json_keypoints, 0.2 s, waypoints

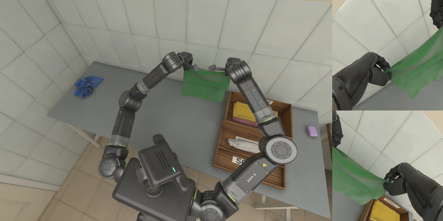R 644 -153 397, 28 4 -96, 95 9 29, 3, tips 16 41 122, 21 60 125, 4 59 125, -12 55 122, -28 57 109. L 643 56 381, 28 -4 -96, -95 8 -29, 7, tips 16 -41 121, 21 -62 125, 4 -63 125, -12 -58 121, -28 -60 109. Base. Camera -18 -115 1010, 48 25 -84, 35 -93 -7
{"right": {"points": [609.9, -158.1, 512.0, 633.0, -154.1, 393.8, 655.0, -152.0, 400.4], "thumb": [16.0, 41.5, 122.2], "index": [21.2, 59.8, 125.0], "middle": [3.6, 59.2, 124.6], "ring": [-12.2, 54.7, 121.6], "little": [-27.6, 57.1, 109.2]}, "left": {"points": [608.8, 60.5, 496.4, 630.1, 57.1, 377.6, 655.5, 54.8, 385.2], "thumb": [16.4, -41.1, 121.4], "index": [20.9, -62.3, 125.1], "middle": [3.9, -63.0, 125.0], "ring": [-12.4, -57.9, 121.2], "little": [-27.9, -59.9, 109.3]}, "base": [0.0, 0.0, 0.000]}

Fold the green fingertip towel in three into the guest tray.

{"right": {"points": [610.3, -158.1, 511.6, 634.8, -154.0, 393.8, 653.9, -152.1, 399.5], "thumb": [16.3, 50.7, 119.0], "index": [20.7, 52.1, 122.0], "middle": [3.8, 56.2, 123.3], "ring": [-12.2, 55.4, 121.6], "little": [-27.5, 57.1, 109.2]}, "left": {"points": [608.7, 60.0, 496.9, 632.8, 55.9, 379.0, 651.9, 54.2, 384.6], "thumb": [16.4, -48.8, 118.5], "index": [20.4, -54.0, 122.5], "middle": [4.1, -59.5, 123.8], "ring": [-12.5, -59.2, 121.2], "little": [-27.9, -61.3, 109.3]}, "base": [0.2, 0.6, 0.000]}
